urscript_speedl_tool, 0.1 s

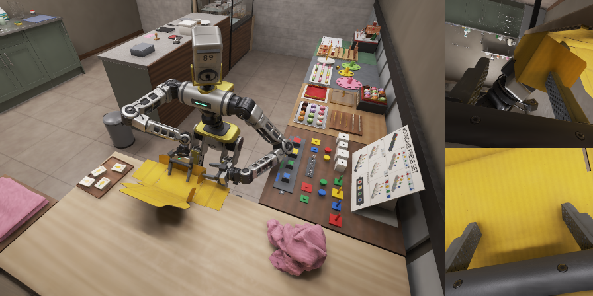R -229 912 741, -21 85 -49, -92 0 40, 100. L -71 873 751, -89 24 39, -40 0 -92, 70. Base. Camera 1780, 0 69 72, 100 0 0

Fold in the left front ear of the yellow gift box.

speedl(in_tool([0.000, 0.000, 0.000, 0.00, 0.00, 0.00]), a=5) # right
rq_move(23) # right
speedl(in_tool([0.004, -0.043, 0.046, 0.00, 0.00, 0.00]), a=5) # left
rq_move(93) # left
set_base([0.000, 0.000, 0.00])
